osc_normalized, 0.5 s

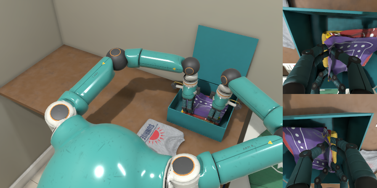R 511 -219 68, 3 11 -99, -100 -1 -3, 0, tips 0 -10 145, 12 5 147, -12 8 146. L 511 -112 66, 3 -11 -99, 100 -1 3, 0, tips 0 10 145, 12 -5 147, -12 -6 147. Base. Camera -302 -306 897, 65 35 -68, 48 -88 0

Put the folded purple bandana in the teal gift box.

[-0.012, 0.000, 0.001, 0.005, 0.117, -0.006, 0.39, 0.000, -0.196, 0.040, 0.000, 0.199, 0.028, 0.000, 0.175, 0.029, -0.007, -0.001, 0.002, 0.005, 0.120, -0.002, 0.38, 0.000, 0.193, 0.043, 0.000, -0.197, 0.033, 0.000, -0.187, 0.030, 0.000, 0.000, 0.000]
